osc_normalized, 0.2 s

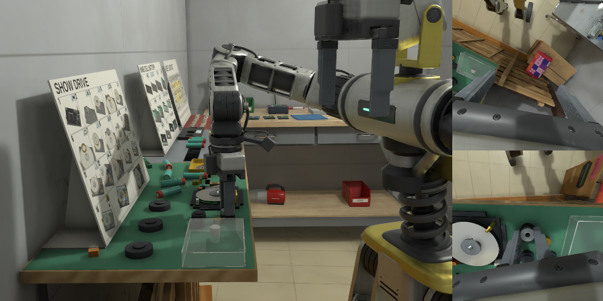R 371 -114 1030, 0 0 -100, 3 100 0, 22. L 310 240 1284, 0 0 -100, 0 100 0, 110. Base. Camera 608 734 1348, -26 -94 -22, -96 27 -2

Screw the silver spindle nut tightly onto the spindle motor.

[0.003, -0.006, 0.143, -0.005, 0.013, 0.097, 0.74, 0.000, 0.000, 0.000, 0.000, 0.000, 0.000, -1.00, 0.000, 0.000, 0.000]
